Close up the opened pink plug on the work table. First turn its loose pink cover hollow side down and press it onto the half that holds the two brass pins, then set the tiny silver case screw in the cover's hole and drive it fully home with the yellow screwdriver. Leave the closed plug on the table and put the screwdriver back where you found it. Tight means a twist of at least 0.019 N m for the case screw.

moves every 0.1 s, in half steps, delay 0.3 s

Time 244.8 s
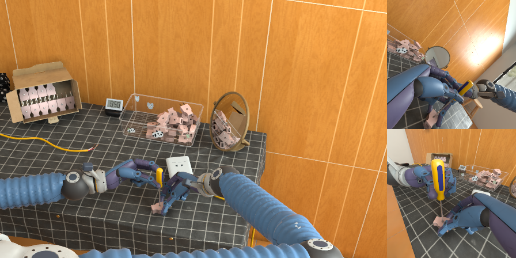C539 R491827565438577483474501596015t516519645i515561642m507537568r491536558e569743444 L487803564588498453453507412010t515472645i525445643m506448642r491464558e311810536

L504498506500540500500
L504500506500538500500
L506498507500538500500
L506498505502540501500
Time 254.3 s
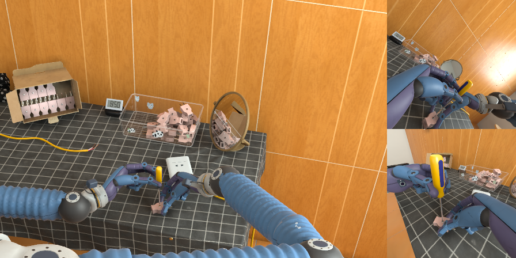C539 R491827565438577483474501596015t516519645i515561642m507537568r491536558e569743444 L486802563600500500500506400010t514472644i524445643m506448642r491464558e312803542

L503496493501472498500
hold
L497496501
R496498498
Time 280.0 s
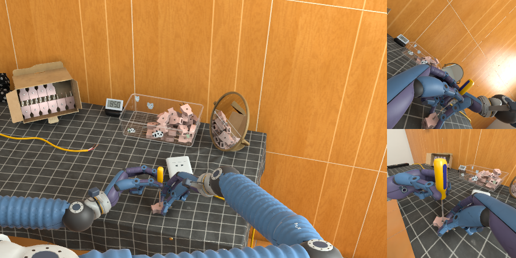C539 R491827565438577483474501596015t517519645i515561642m507537568r491532559e569743444 L487804564600494497497510401009t517472644i523446643m507448642r491471561e313807539

L499498506500530500500
L501496503502520501500
L504494497502516501500e534586419
L499498502499514502500
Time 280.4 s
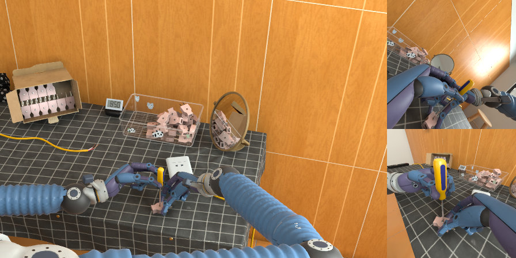C539 R491827565438577483474501596015t517519645i515561642m507537568r491532559e569743444 L487804565595494470470510405009t517472644i523446643m507448642r491471561e310806540

L496500505497514501500e556600389
L497496507500518500500
L500500504500528500500
L503496508501536498500
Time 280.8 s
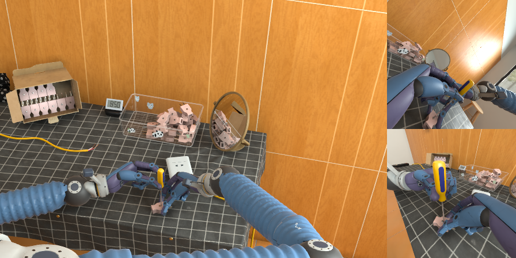C539 R491827565438577483474500596015t517519645i515561642m507537568r491532559e569743444 L487804565591495459459510409009t516472644i522446643m507448642r491471561e314819527

L504496506499538497500
L505494504501538498500
L505498509500538500500
L508504511499540502500
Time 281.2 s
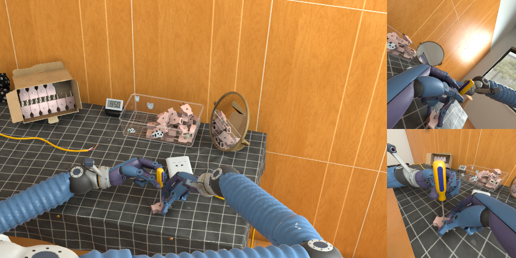C539 R491827565438577483474500596015t517519645i515561642m507537568r491532559e569743444 L487804565580495440441510420009t516472644i522446643m507448642r491471561e326829515

L502502501500500500500
hold
hold
hold
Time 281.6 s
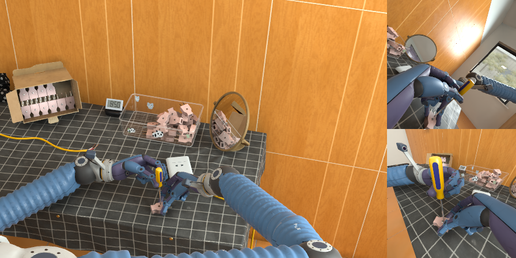C539 R491827565438577483474500596015t517519645i515561642m507537568r491532559e569743445 L487803564571494430431511429009t516472644i522446643m507448642r491471561e333827517

hold
R500498500 L500496500
L498490499
L499484497
R496496498 L495478496
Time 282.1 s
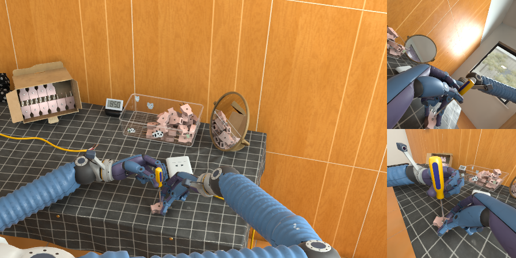C539 R491827565438577483474500596015t517519645i515561642m507537568r491532559e569743445 L487803565571494430431512429009t516472644i522446643m507448642r491471561e334827517

L497496496
L495504497
Le502498501
Le487484523
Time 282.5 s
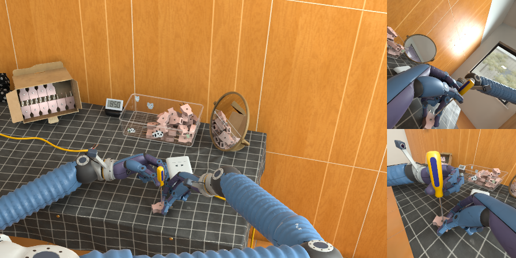C539 R492827565438576482474501596015t518519645i516561642m507537567r491532559e570743444 L488801565571494430430511429009t516472644i522446643m507448642r491471561e333827519

R498498499 Le480474537
L498496499e479468541
L498496499e480466542
L498484499e487468536
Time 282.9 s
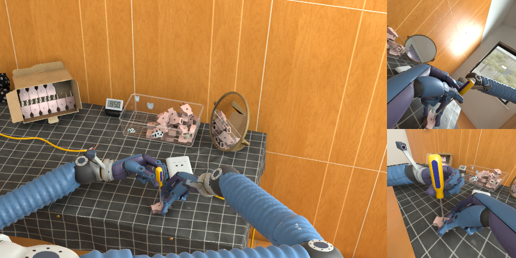C539 R491827565438577483473500596015t517519645i515561642m507537567r491532559e570743444 L487802564571494430431511429009t516472644i522446643m507448642r491471561e331826520

L498468499e494476528
L498450499e496476527
L499444497e496474527
L496452498500492500500e486480520
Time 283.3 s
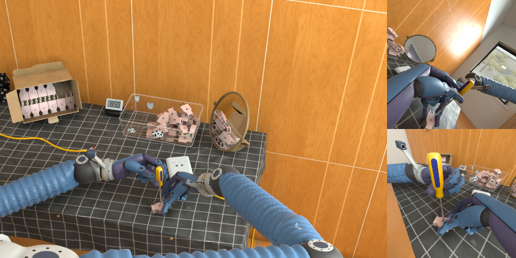C539 R491827565438577483474501596015t517519645i515561642m507537567r491532559e569743444 L487801564571494430431511429009t516472644i522446643m507448642r491471561e326819528

L495476496500478500500
L493494492499468502500
L493496492500464500500
L493494490500464500500
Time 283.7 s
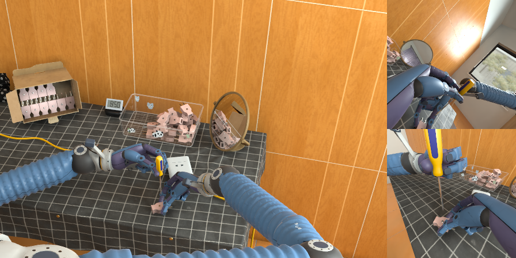C539 R491827565438577483474501596015t517519645i515561642m507537567r491532559e569743444 L487791564572494431432511427009t516472644i522446643m507448642r491471561e323814533

L496496489500464500500
L493494492501464498500e475424559
L493498492501464498500e493452534
L493502490500466500500e504476520
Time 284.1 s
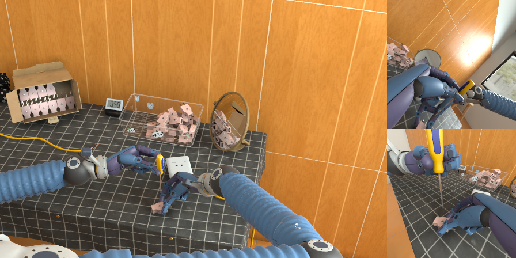C539 R491827565438577483474501596015t517519645i515561642m507537567r491532559e569743444 L487791564587495451452510413009t516472644i522446643m507448642r491471561e312808538

L495498491500466500500
L498500490500464500500
L498500490500464500500
L498500490500464500500
